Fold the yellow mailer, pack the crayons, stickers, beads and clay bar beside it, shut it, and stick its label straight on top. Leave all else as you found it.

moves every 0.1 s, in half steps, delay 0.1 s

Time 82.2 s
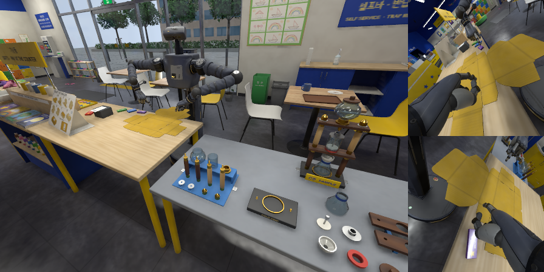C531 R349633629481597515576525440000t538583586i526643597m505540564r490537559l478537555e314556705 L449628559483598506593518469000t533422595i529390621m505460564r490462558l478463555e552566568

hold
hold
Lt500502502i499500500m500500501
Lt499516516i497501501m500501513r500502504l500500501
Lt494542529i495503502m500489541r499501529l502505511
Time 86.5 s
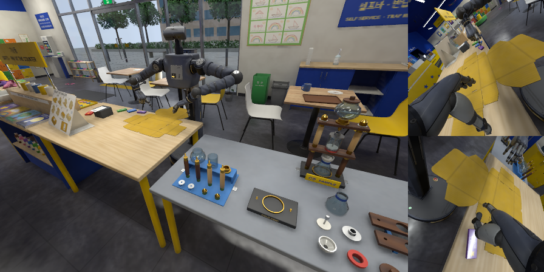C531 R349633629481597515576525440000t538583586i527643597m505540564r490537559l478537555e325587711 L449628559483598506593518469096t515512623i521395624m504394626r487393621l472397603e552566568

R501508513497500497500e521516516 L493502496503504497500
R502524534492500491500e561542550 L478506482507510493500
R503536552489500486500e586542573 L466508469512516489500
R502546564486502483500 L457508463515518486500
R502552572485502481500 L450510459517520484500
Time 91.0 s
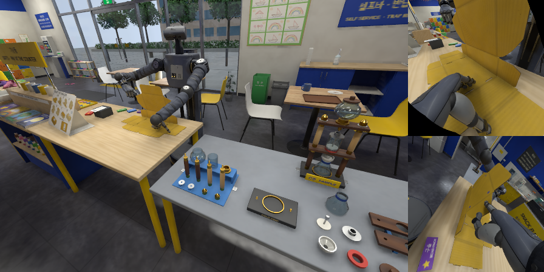C531 R337613601511599492577486437000t538583586i528650588m505540564r490537559l478537555e317586694 L417646532530585543571510431096t515512622i521394624m504394626r486392622l472397603e463585548

R454536414 Lr497503501
R456548421i499501498 Lt491496500
R457558425i499500500 Lt492495500r497504501
R461568432i499499501 Lt494495500
R466574441i499498502 Lt496496500
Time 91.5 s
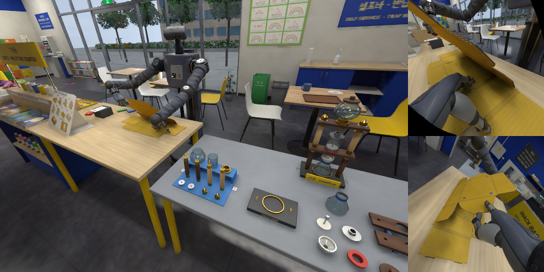C531 R325627580511599492576486437000t538583586i527649589m505540564r490537559l478537555e320597671 L417646532530585543571510431096t515511622i521394624m504394626r487392621l472397603e463585548

R484538480i500498503 L503516503r497505501
R506478530i501500500 Lt500497501
R518446560i502502497 Lt496497500
R522440567i502503495 Lt498497500r496506502
R520446571i501503495 Lt501497501
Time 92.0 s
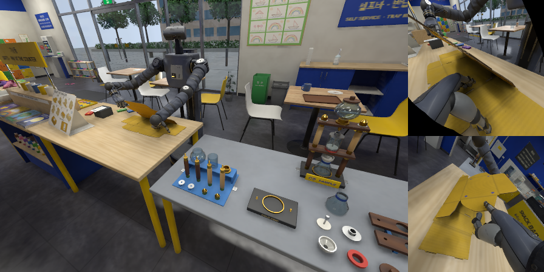C531 R326623588510599491576486437000t538583586i529649590m505540564r490537559l478537555e319595679 L417646532530585543571511430096t516511622i521394624m504394626r487392621l472397603e462585549

R519452576i499502496 Lt498497501
R516464581i497502496 Lt496496501
R516474584i496502497 Lt497496501r497506502
R517478580i496502497e509448588 Lt499496501
R516482573i499499501e526494569 Lt497496501
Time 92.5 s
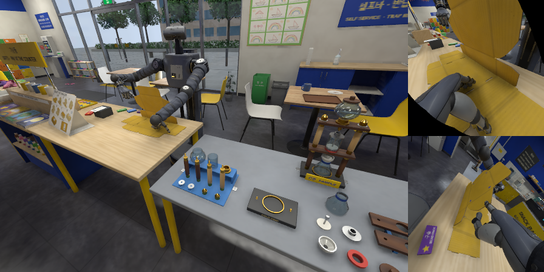C531 R331614610510599491576487437000t538583586i525650588m505540564r490537559l478537555e318581703 L417646532530585543571511430096t516511622i521394624m504394626r487392621l472397603e463585549

R512486565i501496506e540538548 Lr497506503
R504492540i502494508e529534525 Lt499496501r497507503
Ri501495507 Lt497496500
Lt498497500
Ri500499501 Lt497496501
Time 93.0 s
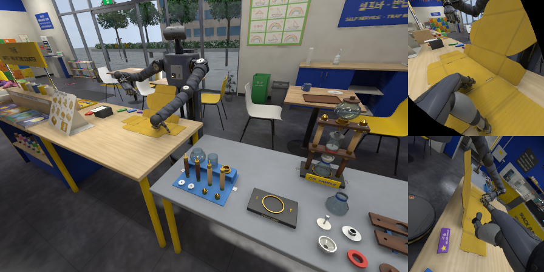C531 R333611619510599491576486437000t538583586i527644597m505540564r490537559l478537555e324587709 L417646532530585544571511430096t516511622i521394624m504394626r487392622l472397603e463585549

Lt498497501
Lt496496501
R500502500 Lt497497501
R506508521 Lt499497501r497507501
R515520560 Lt497496500
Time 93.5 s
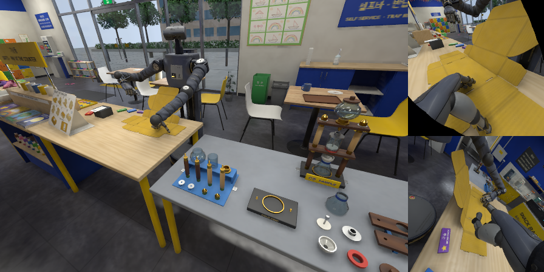C531 R333612621510599491576486437000t538583586i526644597m505540564r490537559l478537555e326588711 L416646532530585544571511430096t516511623i521394624m504394626r488393622l472397603e463585549

R522530584 Lt497496500r497507501
R523532588 Lt496496500r497507502
R516548567 Lt497496501
R506572536504498502500 Lt496496501
R494584500505496506500 Lt499496501
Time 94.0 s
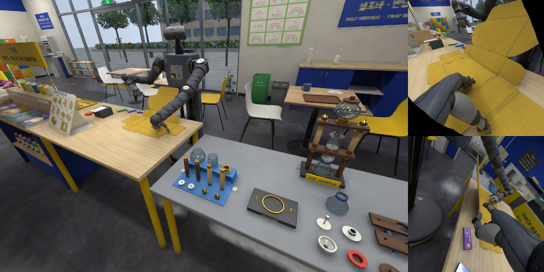C531 R338625640510599491576487437000t538583586i527644597m505540564r490537559l478537555e345600724 L417646532530585544571511430096t516511622i521394624m504394626r487393621l472397603e462585549

R488586470505496506500 Lt502497501
R484586454505498506500 Lt498497501r498508503
R484584451505498506500 Lt498497501
R497570453503498506500 Lt496496500
R516552455501498504500
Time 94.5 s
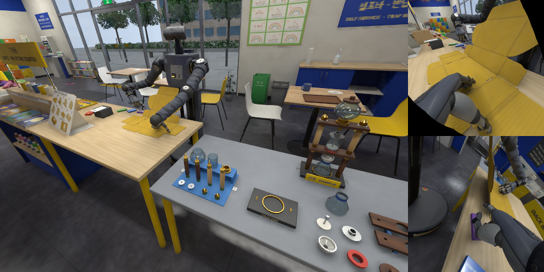C531 R335648630505600497579494439000t538583586i527644597m505540564r490537559l478537555e340603715 L416646532530585544571511430096t517511622i521394624m504394626r488393622l472397603e463585549

R532530459
R542510466
R536498474496500496500 Lt497497501
R519492482489500488500 Lt496497501
R499484479489500488500 Lt497497501
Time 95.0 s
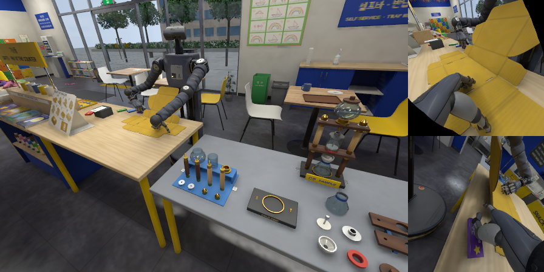C531 R343651622508599494579490440000t538583586i527644597m505540564r490537559l478537555e341608711 L417646532530585544571511430096t516510622i521394624m504394626r488393622l472397603e463585549

R485476467 Lt499498500r498508502
R477476455500500500500 Lt497497500
R476482451 Lt498497501
R480490447503502503500i498500500 Lt498497501
R486494444503502503500
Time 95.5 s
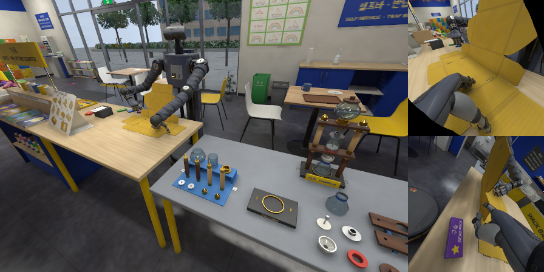C531 R338646610509599493579488440000t538583586i528643597m505540564r490537559l478537555e335609699 L416646532530585544571511430096t516511622i521394624m504394626r488393622l472397603e463585549

R500494445503500503500i496500500 Lt496497500
R517492448504500504500i495501498 Lt497497500
R534492457504502504500i496502497 Lr497508502
R546492470503502506500i497504495 Lt498497501
R554494485i501505494 Lt497497501
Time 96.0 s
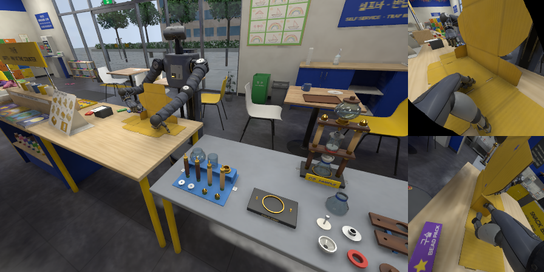C531 R344644598505600496579493439000t538583586i523643597m505540564r490537559l478537555e334612688 L416646532530585544571511430096t516510622i521394624m504394626r488393622l472397603e463585549

R557500496503500503500i504504496
R555508506503500503500i508501500 Lt499497501
R552516511503500503500i509497504 Lt497497500
R545522516503500503500i507495505 Lt498497500
R535526514503500503500i503500500 Lt497497500
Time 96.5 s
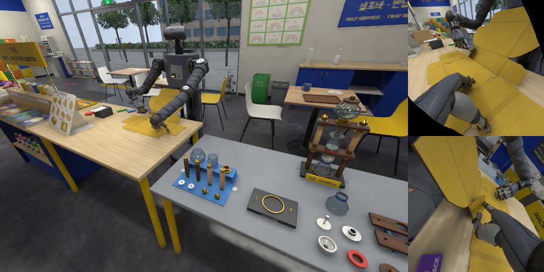C531 R358646600502600498579497439000t538583586i532644597m505540564r490537559l478537555e337615690 L416646532530585544571511430096t516511622i521394624m504394626r488393621l472397603e462585549

R524522511i497503496 Lt499497501
Ri490504495 Lt497497501
R501504501i490504494
Ri490501498
Rt498499499i495497503 Lt501498500
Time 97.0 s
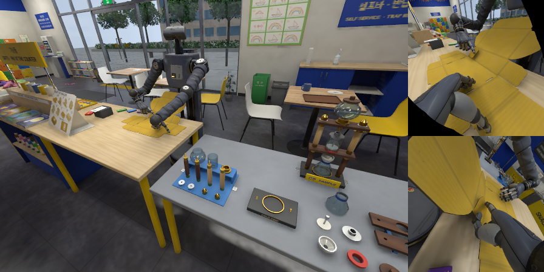C531 R361649602502600498579497439000t538583586i521649590m505540564r490537559l478537555e339615692 L416646532530585544571511430096t516511622i521394624m504394626r487393622l472397603e462585549

R499502499t499500500i501493509 Lt497497500
R486494497i509490512 Lt499497501
R465480492499500499500i509491510 Lt501498501r497508502
R451468486497500497500i509492508 Lt498497501
R451464486499500496500i509498501e484490483 Lt496497500
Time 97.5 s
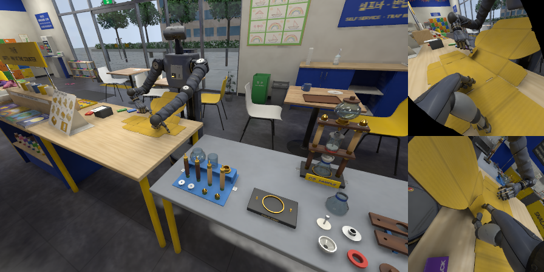C531 R355645601503600497579496439000t537583586i529637604m505540564r490537559l478537555e336613691 L416646532530585543571511430096t516511622i521394624m504394626r487393621l472397603e462585549

R454454483499502496500i503505495 Lt497497500
R455442479t501500500i497507493 Lt499497501
R454432477500504500500i494505495 Lt501498501
R455430476500504500500i495502497 Lt498497501
R469448482500502500500 Lt496497500
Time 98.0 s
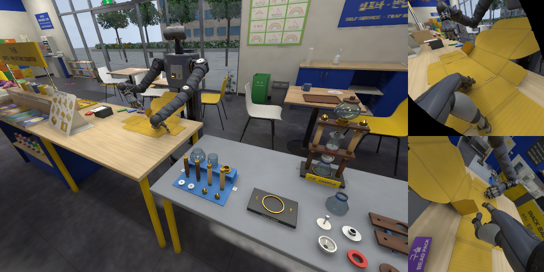C531 R342628595505600496577493437000t538583586i528643597m505540564r490537559l478537555e329608683 L416646532530585543571511430096t516511622i521394624m504394626r487393621l472397603e462585549

R487478493500502500500 Lt497497500
Ri500501500 Lt501498500
Lt497497501
Lt497497501
Lt498497501r498507503
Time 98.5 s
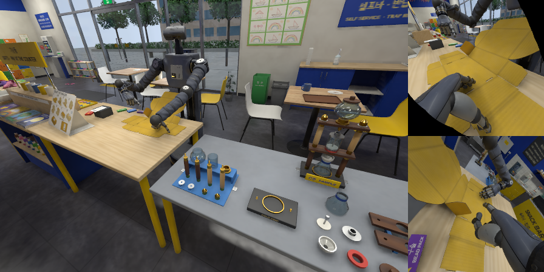C531 R341625595505600496577493436000t538583586i527644597m505540564r490537559l478537555e328607682 L416646532530585544571511430096t516510622i521394624m504394626r487393621l472397603e462585549

Lt497497500
R502502496
hold
hold
Lt499498501
Lr497508502
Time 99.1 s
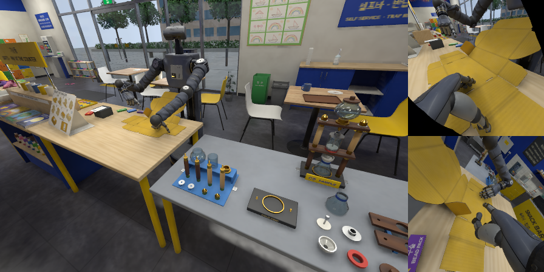C531 R341626594505600496577493436000t538583586i527644597m505540564r490537559l478537555e328607681 L417646532529585544571511431096t516510622i521394624m504394626r488393622l472397603e463585549

hold
Rt503492511i499494506m500499505r500500501 Lt497498500
Rt501471529i497485514m500501525r500496513l501497506 Lt498497500
Rt493431539i495471523m499530554r498513549l501499530 Lt497497500r497507501
Rt481425527i496471520m499553552r496546560l497525550 Lt499498501
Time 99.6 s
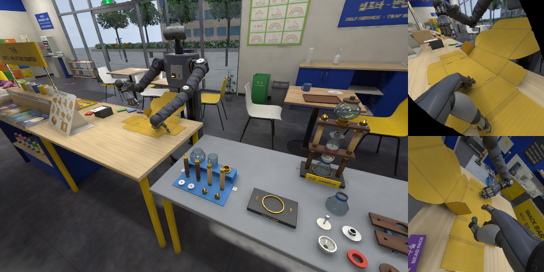C531 R341626594505600496577493436018t539552617i524628612m505543595r490533580l480533566e328607681 L416646532530585544571511430096t516510622i521394624m504394626r488393622l472397603e462585549

Rt479439507m499561530r497571542l491563540 Lt497497501
Rt485466496i499489505r499555513l494563516 Lt501498501
Rt492484496m500518500l498540495 Lt497497500
R500500497r500509498l501513495 Lt499497500
R500500492501504499500t498506500i500495501m500495499r500496499l501492503 L506508503t497497500
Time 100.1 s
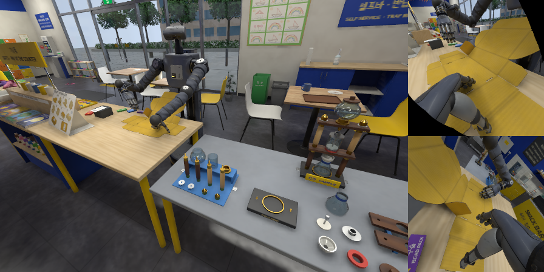C531 R341626594505600496577493436096t516488623i521606624m504605626r487605622l472602604e328607681 L416646532530585543571511430096t516511622i521394624m504394626r487393621l472397603e462585549

R509496469507520502500t499512501i500488501m500489500r500489500l500494503 L504480507497500497500t501498501r497508503
R519492447511534503500t499513501i500486501m500488500r500488500l500494503 L502448511496500498500t499499501e573482470
R522488441514538503500t500513500i500489500m500488500r500488500l500491502 L499442525491500503500t499503501r501499500
R520490445513536502500t500512500i500489500m500488500r500488500l500487502 L494464549486498511500t500503500r501494498
R516492450511534503500t500512500i500489500m500488500r500488500l500492501 L490482562483498516500t498503500r502494498
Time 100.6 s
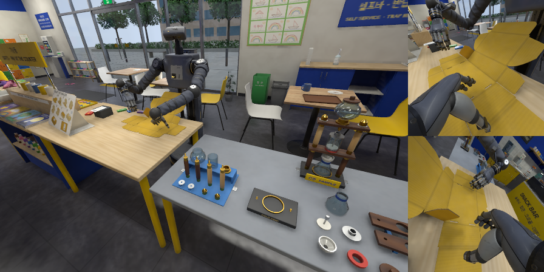C531 R345624582504600505556502417064t515508624i521587626m504587625r487587622l473585609e328609669 L416637538527589537570508429096t515510623i521394624m504394626r486397623l472397603e481583543

R517492448511536503500t500510500i500489500m500489500r500490500l500495500 L487488570481498518500t501502500
R522490436514544503500i500498500m500499500r500496500l500498500 L485490586477498522500r501498500
R525488427517550503500t500501500i500497500m500497500r500497500l500496500 L484490597472498526500t501500500
R526486423518552505500t500504499i500495499m500497499l500498500 L484490603471498527500e558498506
R525488422518552505500t500499500i500499500m500499500r500499500l500499500 L484492600472498526500
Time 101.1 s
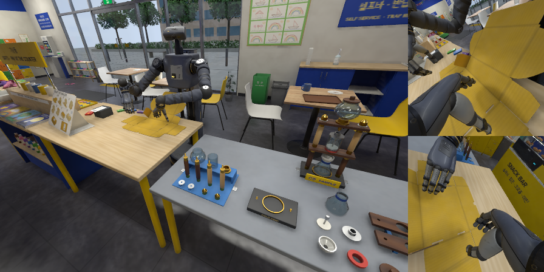C531 R351621564506598519517518403045t515517624i521576625m504577625r487577622l472579609e333608647 L411634561507599514570505429096t515512623i521394624m504394626r487393622l472397603e500584544

R524488420518552505500t499500500i499500500m500499500 L492506579480500519500
R524490420518554505500t500499500i500501500 L501520557490500512500
R525492419520554503500 L506526536
R524502420521548502500e542454411 L509528522
R512528425524538499500e526440423 L507524513500500500500
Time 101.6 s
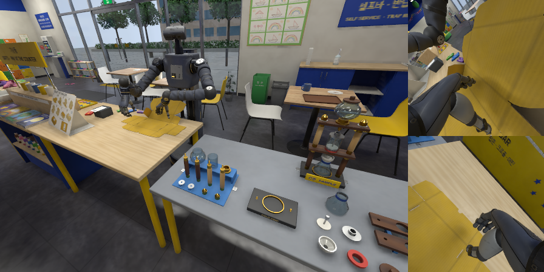C531 R358619543515593533469536412044t515517624i521576625m504576625r487577622l472579609e344598620 L410639575497600503570505429096t515512623i521394624m504394626r487393622l472397603e505587546

R498554433526526495500e519434435 L505518511
R486570450523514492500e526446448 L504514510
R481572463519504491500 L504514507
R488550481510500493500
R496522496503498497500 L501504501
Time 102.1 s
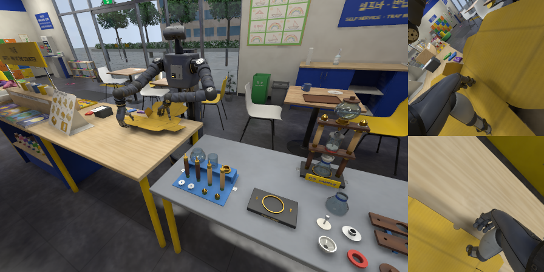C531 R356634531525584548461555426044t515517624i521576625m504576625r487577622l472579609e352585606 L412643577497600503570505429096t515512623i521394624m504394626r487393622l472397603e505588547

R497506500
hold
hold
hold
hold
